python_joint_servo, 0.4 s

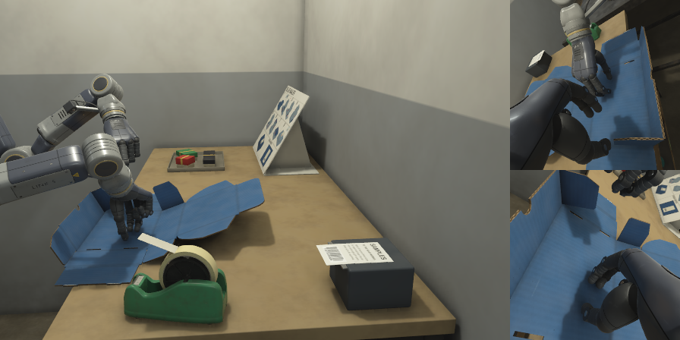R joints 11 45 -31 61 54 -82 -61, 562 -50 17, 1 1 -100, 21 98 1, 30, tips 16 27 123, 23 72 125, 6 73 125, -10 41 65, -22 39 59. L joints -5 38 11 88 34 -106 -55, 516 101 115, 3 -8 -100, -40 91 -8, 40, tips 15 -19 125, 24 -74 126, 6 -74 125, -10 -40 66, -21 -39 60. Torso joints 531. Base. Camera 768 -1007 422, 8 96 -27, 100 -9 -1
right.servo_j([0.185, 0.779, -0.533, 1.072, 0.944, -1.425, -1.058])
right.gripper.move(0.030)
right.move_thumb(0.016, 0.027, 0.123)
right.move_index(0.023, 0.072, 0.125)
right.move_middle(0.006, 0.073, 0.125)
right.move_ring(-0.010, 0.041, 0.065)
right.move_little(-0.022, 0.039, 0.059)
left.servo_j([-0.096, 0.660, 0.194, 1.538, 0.588, -1.859, -0.967])
left.gripper.move(0.040)
left.move_thumb(0.015, -0.019, 0.125)
left.move_index(0.024, -0.074, 0.126)
left.move_middle(0.006, -0.074, 0.125)
left.move_ring(-0.010, -0.040, 0.066)
left.move_little(-0.021, -0.039, 0.060)
torso.move(0.531)
base.move(0.000, 0.000, 0.000)

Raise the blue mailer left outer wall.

right.servo_j([0.183, 0.760, -0.539, 1.040, 0.933, -1.402, -1.081])
right.gripper.move(0.038)
right.move_thumb(0.015, 0.020, 0.125)
right.move_index(0.024, 0.073, 0.125)
right.move_little(-0.021, 0.039, 0.059)
left.servo_j([-0.047, 0.564, 0.187, 1.670, 0.620, -1.855, -1.130])
left.gripper.move(0.046)
left.move_thumb(0.015, -0.016, 0.125)
left.move_index(0.024, -0.077, 0.126)
left.move_middle(0.006, -0.077, 0.125)
left.move_ring(-0.009, -0.040, 0.066)
torso.move(0.530)
